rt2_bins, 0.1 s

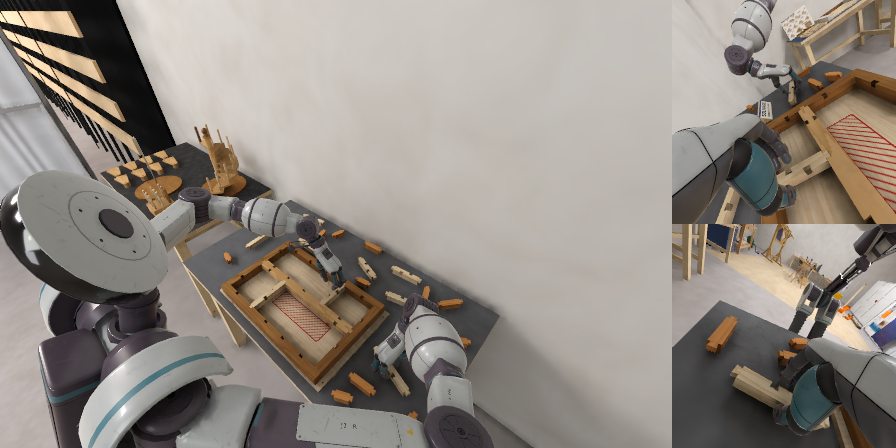R 572 -314 812, -1 0 -100, -95 33 1, 19, tips 21 38 153, 34 76 155, 8 78 154. L 670 59 882, 0 0 -100, -6 100 0, 34, tips 21 -31 153, 34 -84 154, 9 -85 155. Base. Camera 135 -567 1848, 53 57 -63, 69 -72 -6

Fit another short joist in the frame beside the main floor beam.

0 128 128 139 128 128 128 246 128 128 128 128 128 128 128 128 128 138 144 130 128 128 143 183 128 128 128 128 128 128 128 128 128 128 128 128
